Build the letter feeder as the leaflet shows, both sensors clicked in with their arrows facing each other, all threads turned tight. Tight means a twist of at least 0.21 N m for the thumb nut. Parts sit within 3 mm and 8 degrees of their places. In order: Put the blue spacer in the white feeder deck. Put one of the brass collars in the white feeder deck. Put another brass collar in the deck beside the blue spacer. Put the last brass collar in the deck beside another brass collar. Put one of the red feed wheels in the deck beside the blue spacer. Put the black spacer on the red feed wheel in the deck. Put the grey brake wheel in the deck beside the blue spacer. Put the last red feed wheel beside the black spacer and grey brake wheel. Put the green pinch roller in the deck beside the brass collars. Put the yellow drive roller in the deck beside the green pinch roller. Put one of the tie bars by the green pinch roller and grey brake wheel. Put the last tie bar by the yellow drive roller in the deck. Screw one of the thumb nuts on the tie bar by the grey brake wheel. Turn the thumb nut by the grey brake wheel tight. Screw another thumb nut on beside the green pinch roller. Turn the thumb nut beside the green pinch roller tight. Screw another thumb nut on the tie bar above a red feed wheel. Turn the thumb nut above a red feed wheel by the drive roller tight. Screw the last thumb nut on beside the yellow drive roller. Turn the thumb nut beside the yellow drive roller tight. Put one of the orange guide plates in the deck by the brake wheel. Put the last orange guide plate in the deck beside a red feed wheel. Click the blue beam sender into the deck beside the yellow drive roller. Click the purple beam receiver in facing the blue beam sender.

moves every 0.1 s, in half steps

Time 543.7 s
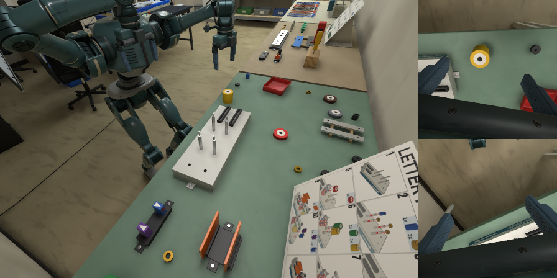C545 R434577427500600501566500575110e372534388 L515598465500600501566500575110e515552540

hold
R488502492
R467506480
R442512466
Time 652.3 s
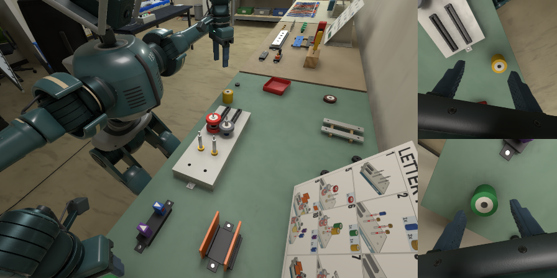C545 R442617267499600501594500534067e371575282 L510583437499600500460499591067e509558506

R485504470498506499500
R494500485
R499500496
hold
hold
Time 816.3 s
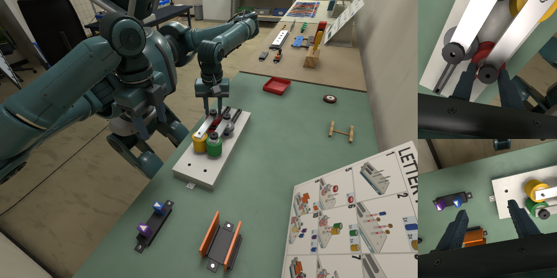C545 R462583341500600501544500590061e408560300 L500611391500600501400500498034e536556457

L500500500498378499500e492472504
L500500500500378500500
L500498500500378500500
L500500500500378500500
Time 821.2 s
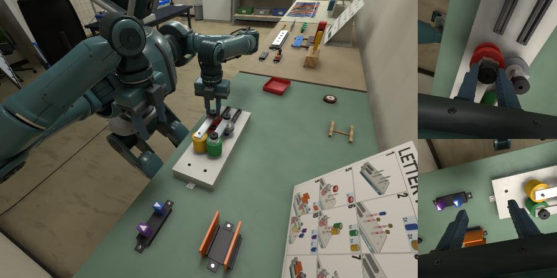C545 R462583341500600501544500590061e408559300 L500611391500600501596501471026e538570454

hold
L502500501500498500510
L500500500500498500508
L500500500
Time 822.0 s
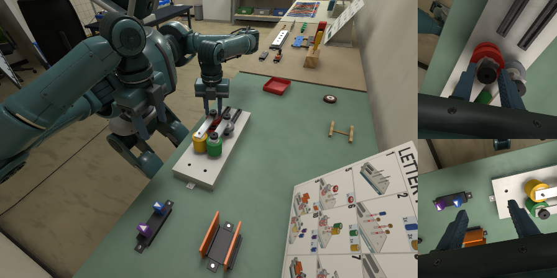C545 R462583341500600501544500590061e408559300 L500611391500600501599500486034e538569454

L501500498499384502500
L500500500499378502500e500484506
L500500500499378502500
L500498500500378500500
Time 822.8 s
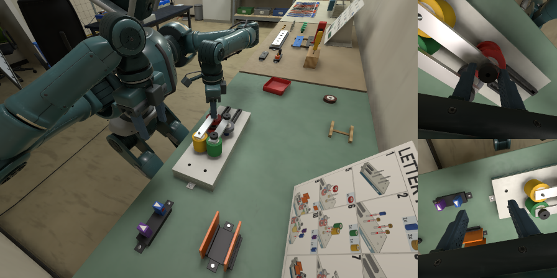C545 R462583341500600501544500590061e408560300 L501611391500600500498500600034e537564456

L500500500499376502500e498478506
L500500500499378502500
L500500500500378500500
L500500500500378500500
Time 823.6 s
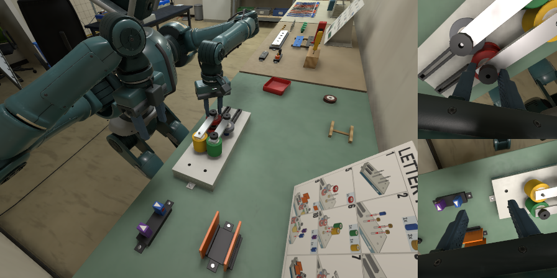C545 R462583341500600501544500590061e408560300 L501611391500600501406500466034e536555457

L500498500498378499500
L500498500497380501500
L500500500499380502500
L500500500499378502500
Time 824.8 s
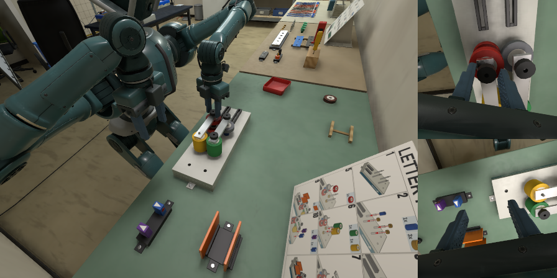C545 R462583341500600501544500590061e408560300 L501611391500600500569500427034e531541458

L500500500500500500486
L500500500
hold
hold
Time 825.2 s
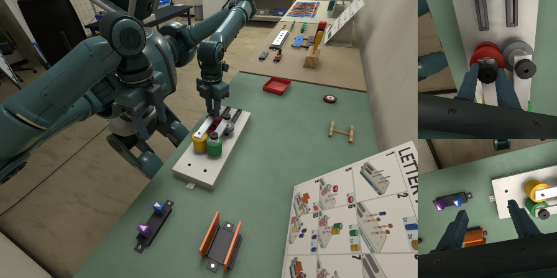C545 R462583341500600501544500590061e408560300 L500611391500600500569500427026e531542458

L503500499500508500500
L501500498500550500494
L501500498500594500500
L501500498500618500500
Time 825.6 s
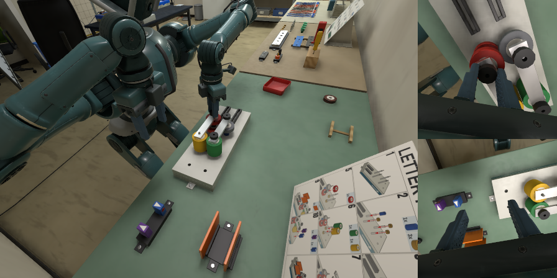C545 R462583341500600501544500590061e408560300 L500611391499600500530500405026e532544458

L500500500500622500500
L500500500500622500500
L500500500502624501500
L500500500502624501500
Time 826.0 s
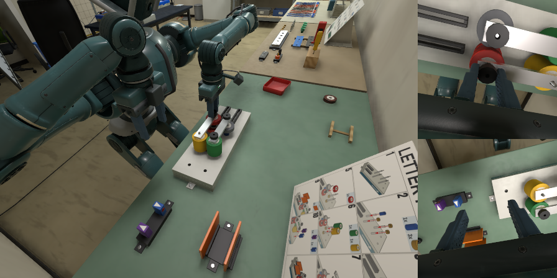C545 R462583341500600501544500590061e408560300 L500611391499600501445500416026e535551458

L500500500500624500500e506520496
L500500500500622500500
L500500500500622500500
L499500502500622500500
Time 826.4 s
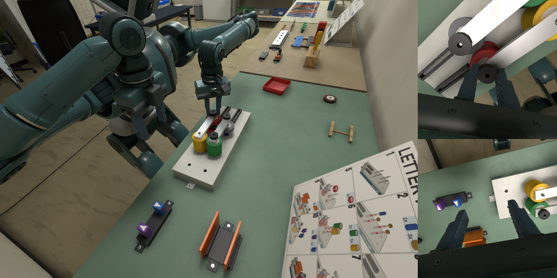C545 R462583341500600501544500590061e408560300 L500611391499600501401499490026e536556457

L499500502502624501500
L499500502502622501500
L499500502502622501500
L501500503502622501500
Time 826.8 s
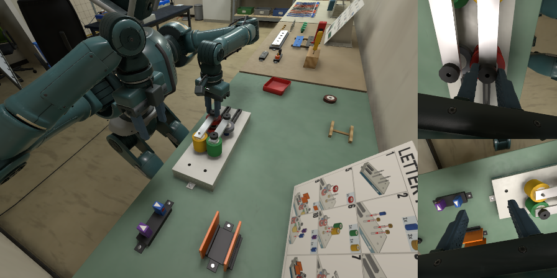C545 R462583341500600501544500590061e408560300 L500611391500600502429499570026e537560456

L501500503502622501500
L501500503502624501500
L501500503502622501500e502510501
L501500503502622501500
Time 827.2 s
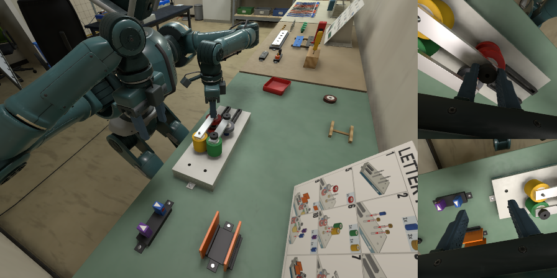C545 R462583341500600501544499590061e408560300 L500611391501600501510499600026e537564455

L503500503502622501500
L504500501502622501500
L504500501502622501500
L504500501503622499500
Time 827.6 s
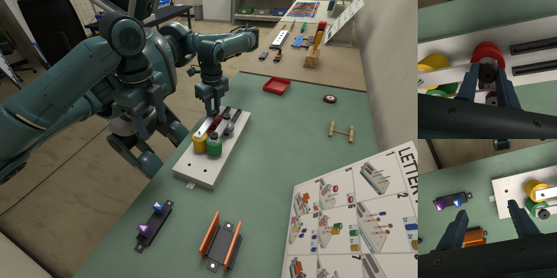C545 R462583341500600501544499590061e408560300 L500611391500600500584500555026e538567455

L504500501503622499500
L504500501503622499500
L504500501501614498500
L504500501501572498500
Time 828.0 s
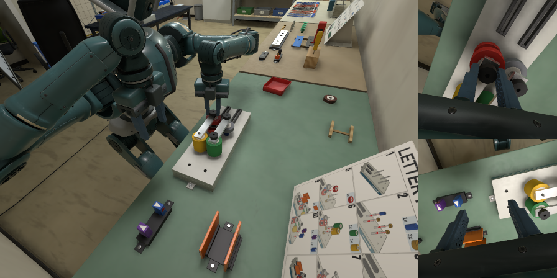C545 R462583341500600501544499590061e408560300 L500611391500600500597500475026e538571455

L504500501501526498500
hold
hold
L502502501501500498510
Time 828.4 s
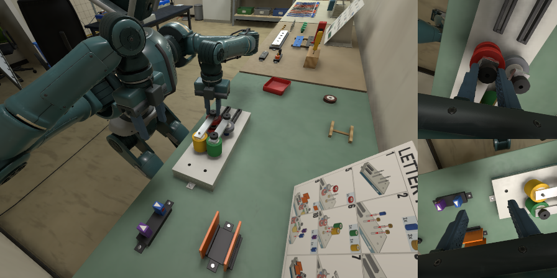C545 R462583341500600501544500590061e408560300 L500611391500600500595500470026e538571455

L502502501501492498508
L500502500501452498500
L500500500500408500500e499484502
L500498500500384500500
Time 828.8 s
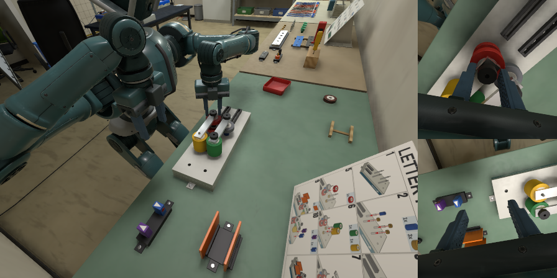C545 R462583341500600501544500590061e408560300 L500612391501600500599499513034e538570455

L500498500500382500500
L500500500500382500500
L500500500500382500500
L500500500498382499500
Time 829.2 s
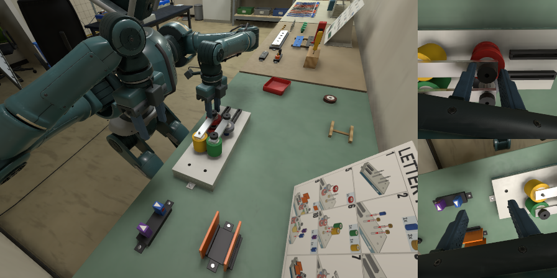C545 R462583341500600501544500590061e408560300 L500611391501600501564499577034e537567455

L500500500498380499500
L500500500497380501500
L500500500499380502500e498478506
L500500500500382500500
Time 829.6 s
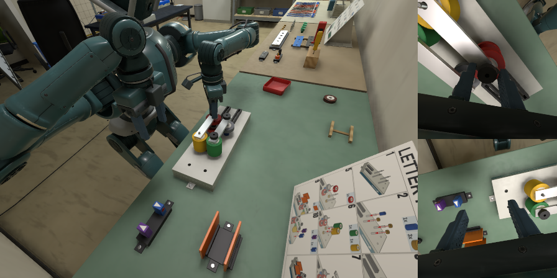C545 R462583341500600501544500590061e408560300 L500612391500600501472499596034e537564456

L500500500500382500500
L500500500498382499500
L500500500498382499500
L500500500500382500500
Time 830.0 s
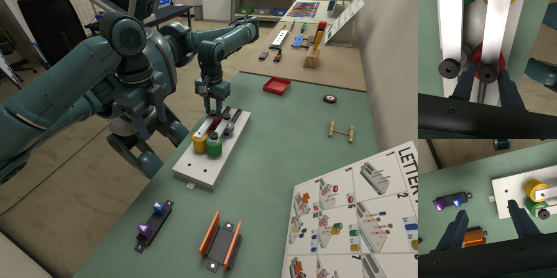C545 R462583341500600501544500590061e408560300 L500612391500600501410500543034e537560456

L500500500500382500500
L500500500500380500500
L500500500498382499500
L500500500498382499500
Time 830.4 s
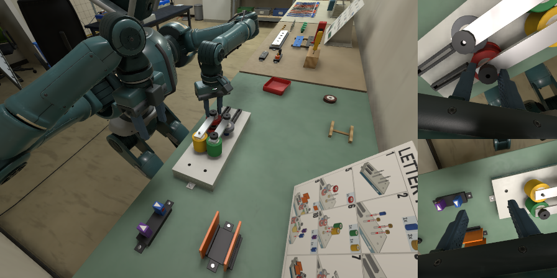C545 R462583341500600501544500590061e408560300 L501612391500600501409500459034e536556457

L500500500500382500500e491470501
L500500500500382500500
L500498500500390500500
L500500500500430500500
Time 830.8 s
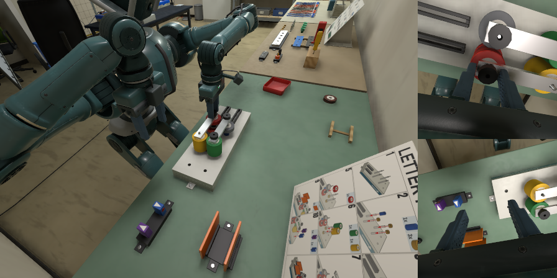C545 R462583341500600501544500590061e408560300 L501612391500600501466501406034e534551457

L500500500500472500500
hold
hold
L500500500500500500466
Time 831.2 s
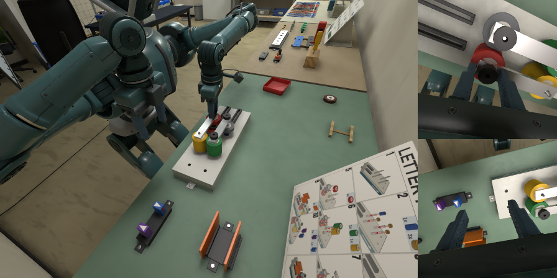C545 R462583341500600501544500590061e408560300 L500612391500600501471501404034e534550457

hold
hold
hold
L500500500500508500500
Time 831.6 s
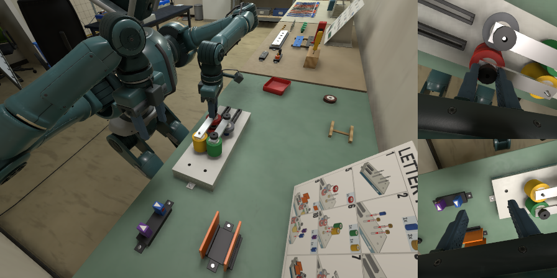C545 R462583341500600501544500590061e408560300 L500612391500600501470501404026e534550457

L500500500500544500500
L500500500501582498500
L500500500501600498500
L500500500501606498500
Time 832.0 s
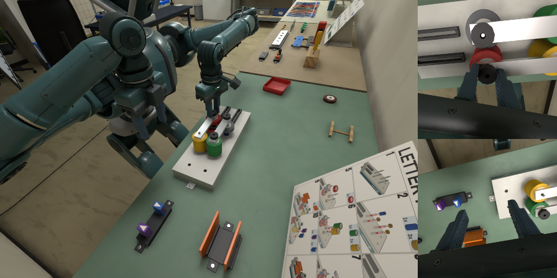C545 R462583341500600501544500590061e408560300 L500612391500600500423500436026e535553457

L500500500502608501500
L500500500503608499500
L500500500501606498500
L500500500501608498500
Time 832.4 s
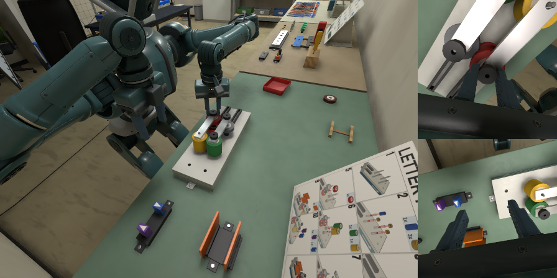C545 R462583341500600501544500590061e408560300 L500612391500600500400500508026e536558457

L500500500501606498500
L500500500501608498500
L500500500501606498500
L500500500501606498500e501512496
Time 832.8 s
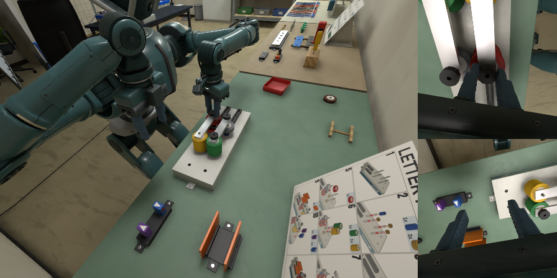C545 R462583341500600501544500590061e408560300 L500612391500600500434500575026e537562456

L500500500501608498500
L500500500500606500500
L500500500500592500500
L500500500500578500500
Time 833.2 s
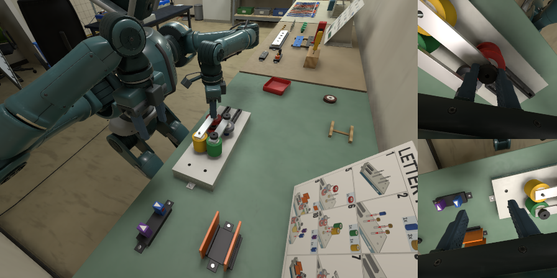C545 R462583341500600501544500590061e408560300 L500612391500600500499500600026e537565456

L500500500500562500500
L500500500500550500500
L500500500500538500500
L500500500500528500500
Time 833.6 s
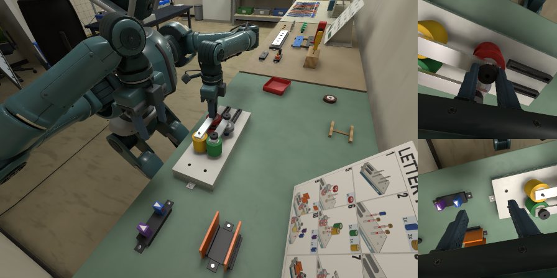C545 R462583341500600501544500590061e408560300 L500612391500600500532500595026e538566455

L500500500500516500500
hold
hold
L500500500500502500511
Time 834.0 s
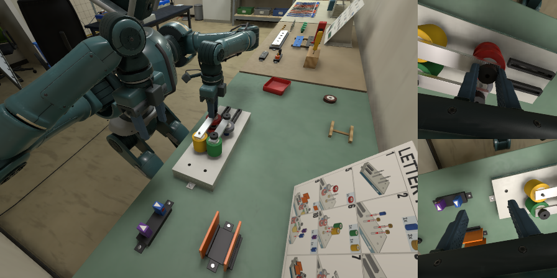C545 R462583341500600501544500590061e408560300 L500612391500600500536500593026e538566455

hold
hold
hold
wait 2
R502510475498506499482 L500476500
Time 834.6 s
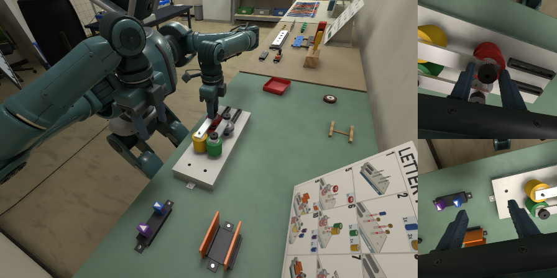C545 R462583341500600501544500590061e408560300 L500612391500600500536500593037e538566455

R503522448499514497500 L501452504
R502534418497522497500 L506436525e500458525
R504542400497528497500 L516432554e501436559
R506546394495530496500 L524444580e505446586
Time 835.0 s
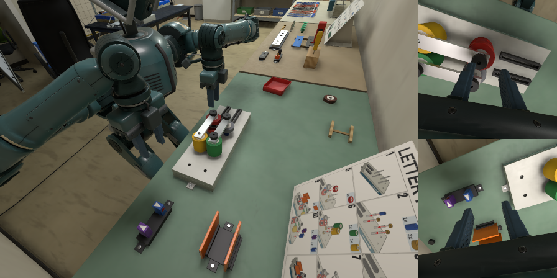C545 R463590326502600499556500583043e399566300 L502600396500600500536500593037e537558461

R505546392495532496500 L528460594
R505546390493532496500 L529472601
R505546390493530496500 L531474601e495486614
R505546390493530496500 L531478603e485484619
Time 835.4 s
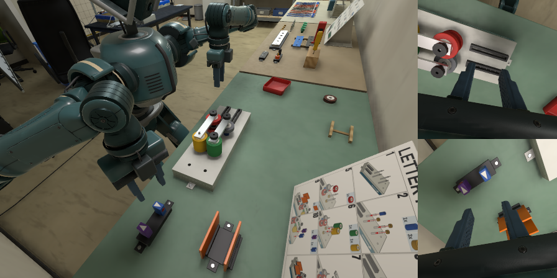C545 R464599304504600495573500568043e392571301 L508592416500600499536501593037e538554484

R503544391493530496500 L529478603
R505544390493530496500 L529480603503500499500
R505546390492530497500 L529480601
R505546392492530497500 L531480601e458514606
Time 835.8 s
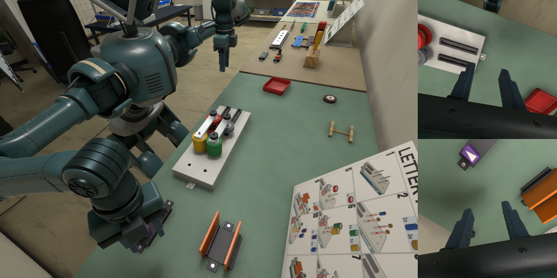C545 R465609281505599491586501550043e392573301 L514588438500600500536500593037e533556507

R505546390492530497500 L531482601e447510607
R505544392492530497500 L524484586e453514583
R505544390492532497500 L519486568e463516559
R505546390492532497500 L516490547
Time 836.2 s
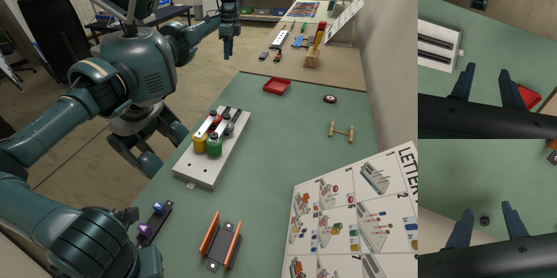C545 R466618258503599486595501530043e398573299 L519584456500600500536500593037e523559525

R506544394491530497500 L511494531
R505538409492524499500 L505498516
R504530425494520500500
R505518449494514498500
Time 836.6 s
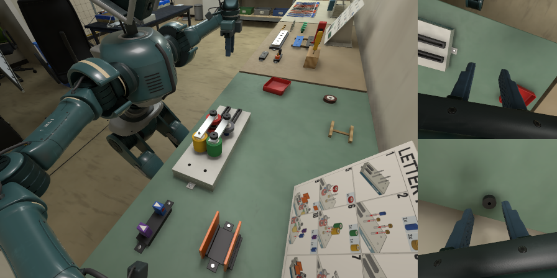C545 R467626239501598482599501512043e410575298 L520583460500600500536500593037e521560528

R505512468496510499500
R503506484
hold
R503500499498500499500
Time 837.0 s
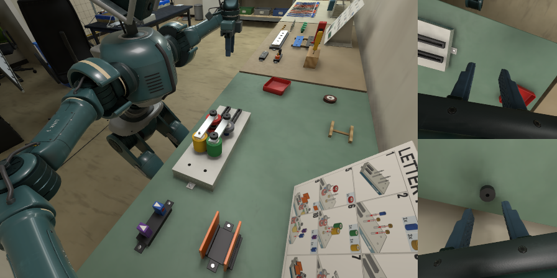C545 R467628234500598481600501507043e414575298 L520583460500600500536500593037e521560528

hold
R502502501
R503514505
R504530508
